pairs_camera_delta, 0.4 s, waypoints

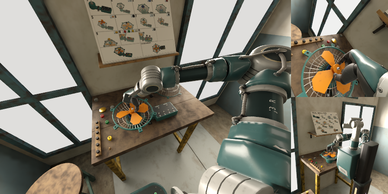R -67 58 498, 2 77 64, -78 -39 49, 20, tips 16 23 125, 15 70 126, 7 45 62, -10 43 55, -22 42 50. Base. Head -21 43. Camera 498, -2 -75 -66

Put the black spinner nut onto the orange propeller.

position x=-1 y=-19 z=-17 rotation rx=+0.0 ry=-0.1 rz=+0.1 grip=+7 thumb thumb_x=+0 thumb_y=-5 thumb_z=+0 index index_x=+0 index_y=+6 index_z=+0 middle middle_x=+0 middle_y=-1 middle_z=+6 ring ring_x=+0 ring_y=-2 ring_z=+4 little little_x=+0 little_y=-1 little_z=+3 | base forward=+0 left=+0 turn_left=+0.0
